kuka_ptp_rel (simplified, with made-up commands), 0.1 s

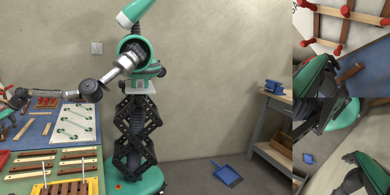R joints -55 10 0 132 0 -109 0, -55 -262 -18, -94 -18 -28, 29 -4 -95, 96, tips 15 -12 123, 21 106 124, 4 106 125, -13 107 122, -28 104 102. L joints 48 31 -42 58 24 -56 44, 653 334 30, 1 0 -100, -92 -39 -1, 18, tips 17 -24 107, 17 -70 108, 6 -44 75, -10 -40 66, -22 -39 60. Torso joints 316. Base. Camera 70 1205 557, -12 -93 -34, -99 9 9

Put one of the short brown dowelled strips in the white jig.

L: PTP_REL {A1 0.11, A2 -0.14, A3 -0.01, A4 -0.30, A5 -0.01, A6 0.11, A7 -0.09}
L: GRIP(18.3)
